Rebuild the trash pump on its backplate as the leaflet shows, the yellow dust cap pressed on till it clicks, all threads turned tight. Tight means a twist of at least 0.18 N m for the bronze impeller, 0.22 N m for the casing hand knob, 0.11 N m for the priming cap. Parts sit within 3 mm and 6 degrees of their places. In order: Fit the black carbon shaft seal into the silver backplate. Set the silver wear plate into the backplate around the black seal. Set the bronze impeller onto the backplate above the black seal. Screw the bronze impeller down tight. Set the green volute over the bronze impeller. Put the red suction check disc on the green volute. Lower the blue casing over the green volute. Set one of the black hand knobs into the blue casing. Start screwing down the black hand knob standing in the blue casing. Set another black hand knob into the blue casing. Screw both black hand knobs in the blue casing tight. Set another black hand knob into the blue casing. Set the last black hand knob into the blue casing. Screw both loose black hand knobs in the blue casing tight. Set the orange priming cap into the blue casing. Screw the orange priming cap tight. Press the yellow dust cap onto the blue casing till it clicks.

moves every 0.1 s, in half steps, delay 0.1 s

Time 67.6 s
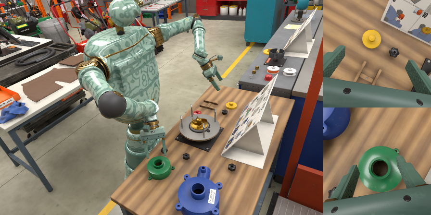C535 R472692429508583445401501487068e449602407 L563677549550586485471500404110e535600623

R501542503e525520517
R501542503e522522515
R499538502e518520513
R498530499e514514512
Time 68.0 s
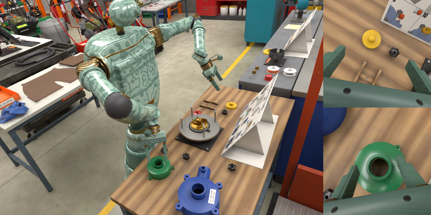C535 R473701429507583444401500487068e454606410 L563677549550586485471500404110e535600623

R498518499
R500508500
hold
hold
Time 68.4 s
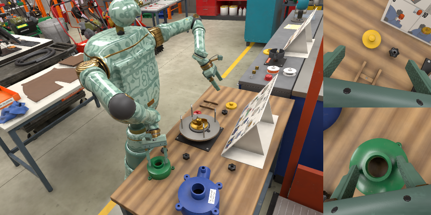C535 R473704429507583445401500487068e455607411 L563677549550586485471500404110e535600623

R499498502499500502460
R499498502499500502460
R500500500500500500460
R500500500500500500490
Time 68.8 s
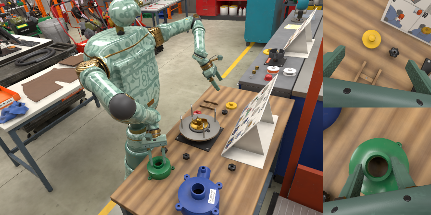C535 R473704429507583444401500487049e455607411 L563677549550586485471500404110e535600623

R500498500500500500490
R500498500500500500490
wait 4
R500474500
R502448501500498500500
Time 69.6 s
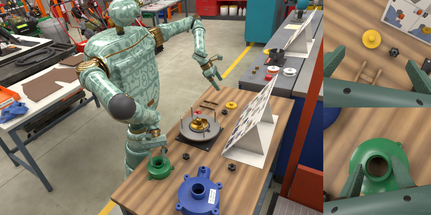C535 R473704429507583445401500487049e454606411 L563677549550586485471500404110e535600623

R511418505500486500500
R524396514498472499500e493406501
R543392526498464499500e500406513 Le500500500
R557402537498458499500e502412519
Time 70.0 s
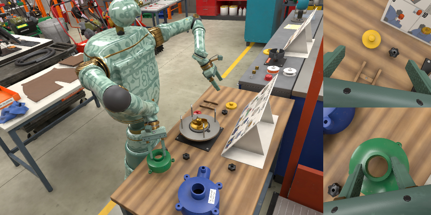C535 R476687431514583446403500474049e452589411 L563677548550586485471500404110e535600623

R569418550500454500500e509428527
R573426559498452499500
R571436564499452497500
R566448569499450497500
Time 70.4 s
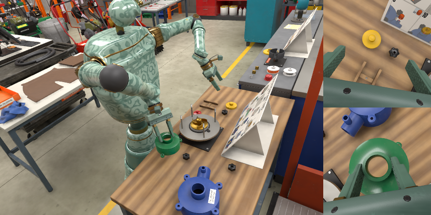C535 R490671442531583454417499444049e455577416 L563677548550586485471500404110e535600623

R560456572501448498500
R555464574500450500500e515474528
R552470575501450498500e518482531
R553476578499450497500e522490529
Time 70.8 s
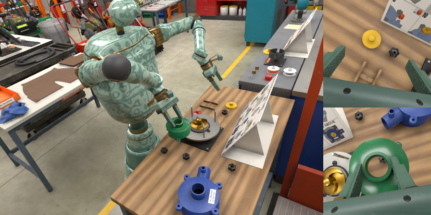C535 R503663456545584468443499418049e458572422 L563677548550586485471500404110e535601623

R555482579499450497500e524498528
R557490582501450498500e528506529
R565502586501450498500e535516533
R569516586501452498500e542528537
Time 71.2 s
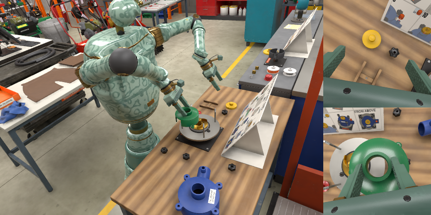C535 R515661473554583486476500403049e464573428 L563677548550586485471500404110e535601623

R563536576501458498500e545544536
R548550560501466498500e539552529
R524554532501480498500e528550516
R507546513501490498500e516536508
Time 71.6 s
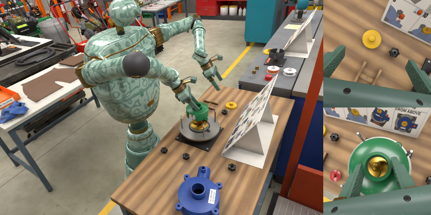C535 R527670487556583502504500400049e472583434 L564677549550586485471500404110e535601623

R497526501e506520501
hold
R499496497
R498496499
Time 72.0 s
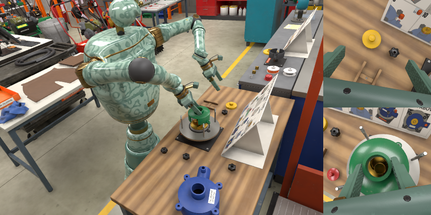C535 R527675488556583503506500400049e473585434 L563677549550586485471500404110e535601624

R498498499
R497510501
R496524503501500498500
R495534502
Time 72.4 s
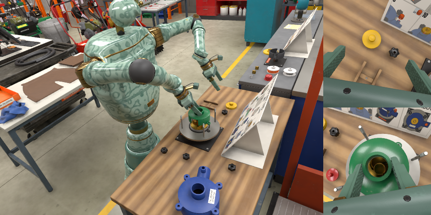C535 R527678488556583503506500400049e474588434 L563677549550586485471500404110e535601624

R495534502
R495530502501500498500
R497524501
R498522499e505518507
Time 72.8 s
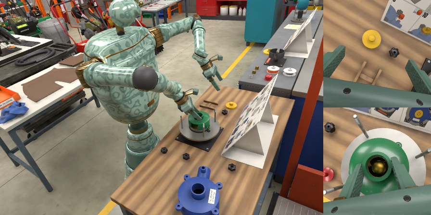C535 R527685488557582504506500400049e475595434 L563677549550586485471500404110e535601624

R497520501
R497510501
hold
hold
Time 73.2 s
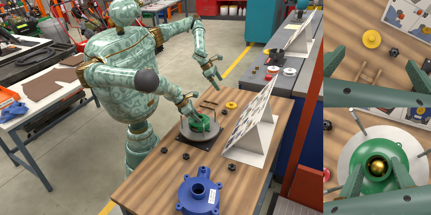C535 R527688488557582503506500400049e476597435 L563677549550586485471500404110e535601624

hold
R498502499502500501519
hold
hold
R499500502
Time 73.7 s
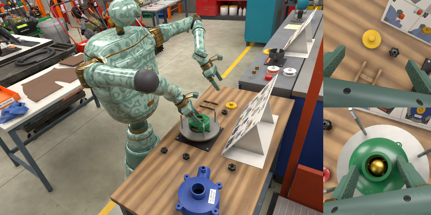C535 R527689488557582504506500400068e475597434 L563677549550586485471500404110e535601624

R499488502 L488506496502508501496
R500468500 L469522487504522504500e508494493
R499450488500504500500 L446538478507542508467e506506492
R497444470499508502500 L428548469508564511500e497526505
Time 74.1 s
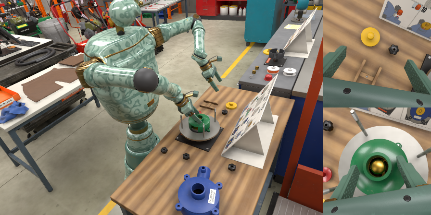C535 R527684488557582504506500400068e474593433 L559680547546587482461501408092e536601622

R496450440499512502500 L419554466506580510471e489542513
R494464414501516503500 L416552467501586507500e486540515
R490480394501520503500 L413552468496586503484e488538512
R490490386499524502500 L413550468491582500500e491536504
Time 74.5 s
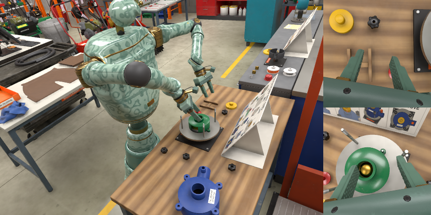C535 R526675474556583498496501400068e466585424 L543691540525590465418501443034e535609624

R490496386499526502500 L422548472490570497500e497534496
R492498386497526501500e447506449 L437538478490552497500e501528494
R492502386498526499500e444518447 L458524486492532498500e501520494
R490506386498528499500e445520453 L479510492e499512497
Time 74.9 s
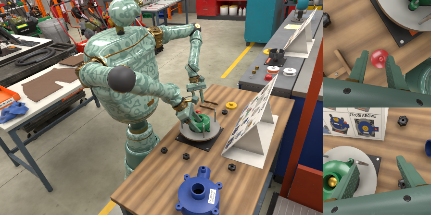C535 R524675450554583488478500402068e454585413 L527700535507587452401500484032e535615623

R490504386498528499500e443528454
R489504387497528496500e446524460 L500500500500500500500
R489504387497526496500e447522467
R491502388497524496500e448526470
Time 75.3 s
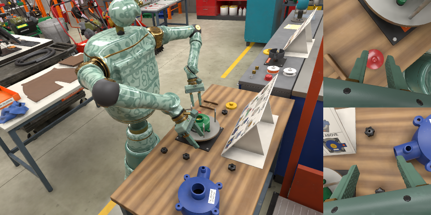C535 R521676426552582477459500409068e443590405 L526701534506587450401500487032e534616623

R493500389497522496500 L499498502
R490500390497522496500
R491496402497518496500
R492498422497512496500
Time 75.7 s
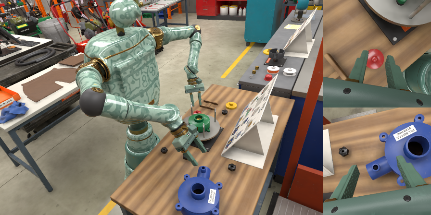C535 R520676403549581468445500416068e434594400 L526701534506587450401500487032e534616623

R496498449499508497500
R498498477 L500500500
hold
hold
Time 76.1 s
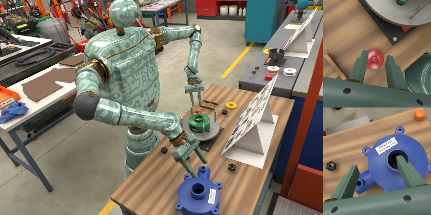C535 R519676394548580465441500419068e431595400 L526701534506587450401500487032e534616623

hold
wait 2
R501498503
hold
hold
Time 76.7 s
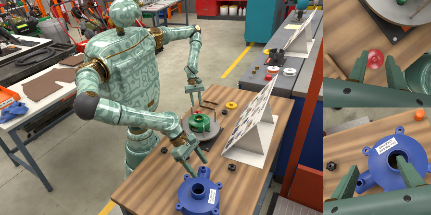C535 R519676394549580465441500419068e432595400 L526701534506587450401500487032e534616623

hold
L500516500
L500532500
R500500500 L500540500e494530495
L500540500e483540503
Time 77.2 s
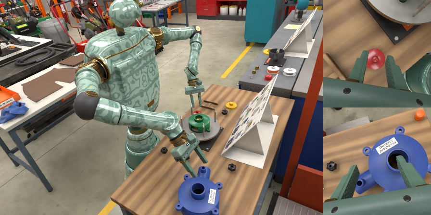C535 R519676394548580465441500419068e432595400 L526705534506587450401500487032e534619622

L498538504e479542505
L500532504e484534505
L500518500e490520502
L501506498e496508500
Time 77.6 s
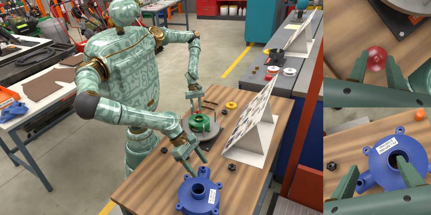C535 R519676394549580465441500419068e432595400 L526713535506587451401500487032e531626623

hold
hold
L500500500500500500468
hold
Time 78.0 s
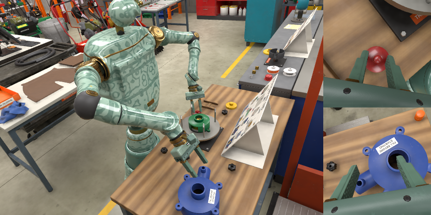C535 R519676394549580465441500419068e432595400 L526713534506587450401500487027e531627623

hold
hold
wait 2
L497476501
L498448499
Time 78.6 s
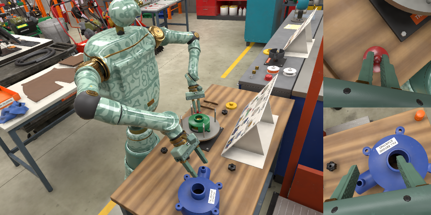C535 R519676394548580465441500419068e432595400 L526711534506587450401500487014e531626623

L507422490500496500500
L516410477500492500500
L524408456500488500500
L528414438500486500500
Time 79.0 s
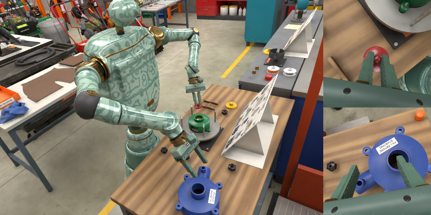C535 R519676394549580465441500419068e432595400 L529694530509587451402500482014e532620624

L521424421500484500500
L511432411500482500500e552510414
L496440404500480500500e554512395
L483448404501480498500e550512382
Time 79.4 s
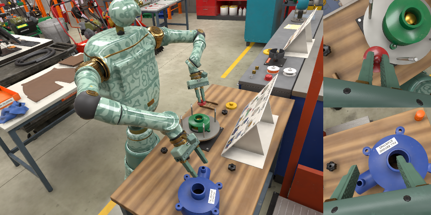C535 R519676394548580465441500419068e432595400 L532680512515587453405499469014e542622608

L469458404501480498500e540514370
L461468407498480499500e526510366
L469486418498484499500e515506385
L486506435500490500500e507498414
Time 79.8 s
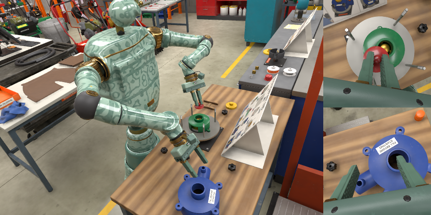C535 R519676394548580465441500419068e432595400 L526673493522587455410500457014e548624581

L496524462500494500500e504492451
L499532488e504486479
L499522502e504490497
hold
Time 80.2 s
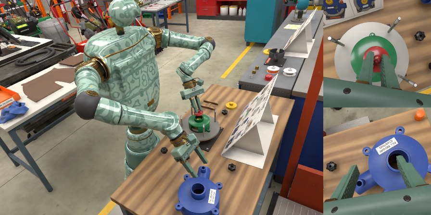C535 R519676394549580465441500419068e432595400 L525678488523587456411500454014e549622575

hold
hold
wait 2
L501512498e501492494
L500526496e504486488
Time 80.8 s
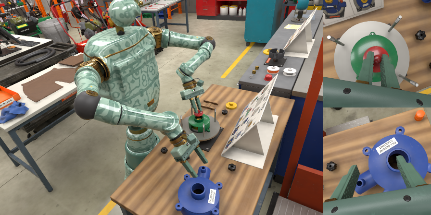C535 R519676394549580465441500419068e432595400 L525679488523587456411500454014e549621574

L499530497e504482487
L500524500e504482487
L500514500e503486490
hold
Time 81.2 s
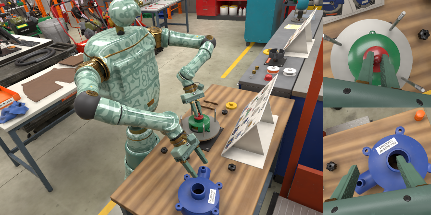C535 R519676394549580465441500419068e432595400 L525684487523587456411500454014e550618572

hold
hold
L499500502500500500519
hold
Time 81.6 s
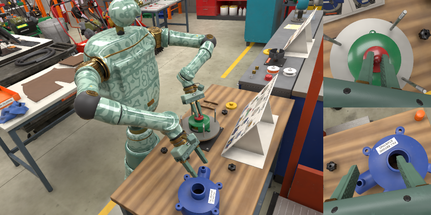C535 R519676394549580465441500419068e432595400 L525685487522587456411500454022e550618572

hold
L500500500
R499494502 L500496500
R500474500 L498476499
R501448498 L497450501
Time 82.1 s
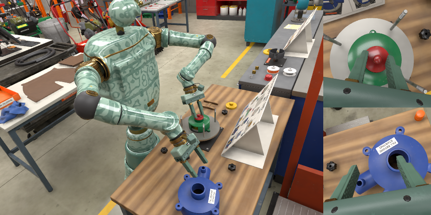C535 R519675395548580465441500419068e431594400 L525684487522587456411500454033e550617572

R501420498 L499420502498496499500
R502402496e471458499 L502400501498492499508
R504392496 L506390501498490499500
R504390496 L511388501499490497507
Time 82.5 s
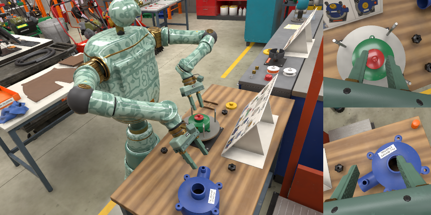C535 R520658394549580465441500419068e427585400 L526667487525586455413500451041e551606572

R503390499 L517388502499488497500e501426507
R500390500 L521388502498488499506e495426506
R496392503 L530390504496488498500
R496390503 L538394508496486498506
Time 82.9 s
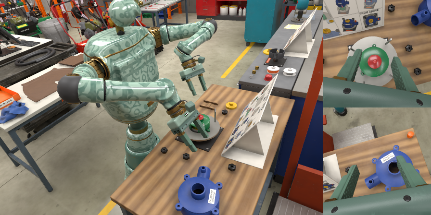C535 R520635393549580465441500419068e423575402 L530644488529585457417500444054e551591574

R496394504 L547398514496486498500
R497398505 L552402521498488499500
R498416504 L550404525499490497500
R499438502 L546408525497490496500
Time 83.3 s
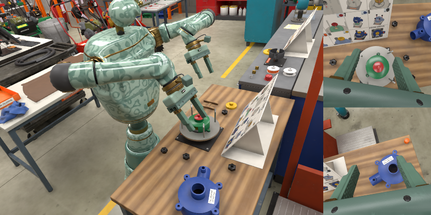C535 R519613394549580465441500419068e420568405 L540623491534584458423500437060e549582582

R498466499 L533422519
L521440511498496499500
L511466505
hold
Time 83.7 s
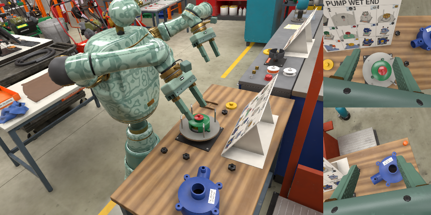C535 R519607394549580465441500419068e420566406 L547608494537583458425500433060e547577585

L500498500
hold
R499500502
R500506500e500504500 L498506499e501504498
R500516500e502522496 L500516500e504516497
